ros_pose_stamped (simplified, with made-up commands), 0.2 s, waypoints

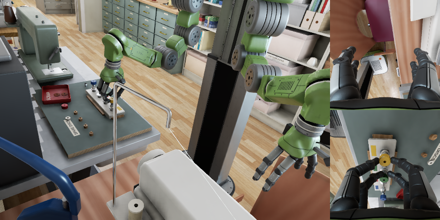R 470 -178 102, 1 -14 -99, 100 4 0, 21, tips 18 -18 147, 18 19 147, -18 12 145, -18 -11 145. L 332 527 181, 0 0 -100, 96 -28 0, 126, tips 18 74 147, 18 -74 147, -18 -74 147, -18 74 147. Base. Camera 904 659 625, -58 -63 -52, -78 61 12
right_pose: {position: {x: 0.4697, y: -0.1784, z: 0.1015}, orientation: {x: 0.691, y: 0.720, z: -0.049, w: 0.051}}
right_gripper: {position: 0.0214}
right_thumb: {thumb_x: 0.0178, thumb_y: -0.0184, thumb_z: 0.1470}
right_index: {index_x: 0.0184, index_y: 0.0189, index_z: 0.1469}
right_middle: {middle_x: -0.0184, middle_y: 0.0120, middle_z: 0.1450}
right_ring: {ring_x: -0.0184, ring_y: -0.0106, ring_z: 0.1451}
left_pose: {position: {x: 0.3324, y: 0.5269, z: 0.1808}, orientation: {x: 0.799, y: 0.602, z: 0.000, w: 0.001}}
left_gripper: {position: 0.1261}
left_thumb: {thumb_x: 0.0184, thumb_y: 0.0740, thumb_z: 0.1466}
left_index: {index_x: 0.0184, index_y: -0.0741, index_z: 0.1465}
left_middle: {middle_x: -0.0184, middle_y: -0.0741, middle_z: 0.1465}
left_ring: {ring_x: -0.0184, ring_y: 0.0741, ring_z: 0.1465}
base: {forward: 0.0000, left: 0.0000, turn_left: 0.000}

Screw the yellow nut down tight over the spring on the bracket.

right_pose: {position: {x: 0.4618, y: -0.1772, z: 0.1010}, orientation: {x: 0.840, y: 0.539, z: -0.058, w: 0.038}}
right_gripper: {position: 0.0061}
right_thumb: {thumb_x: 0.0179, thumb_y: -0.0133, thumb_z: 0.1457}
right_index: {index_x: 0.0199, index_y: 0.0144, index_z: 0.1453}
right_middle: {middle_x: -0.0184, middle_y: 0.0139, middle_z: 0.1450}
right_ring: {ring_x: -0.0184, ring_y: -0.0125, ring_z: 0.1451}
left_pose: {position: {x: 0.3326, y: 0.5266, z: 0.1809}, orientation: {x: 0.799, y: 0.602, z: 0.000, w: 0.000}}
base: {forward: 0.0002, left: 0.0000, turn_left: 0.000}
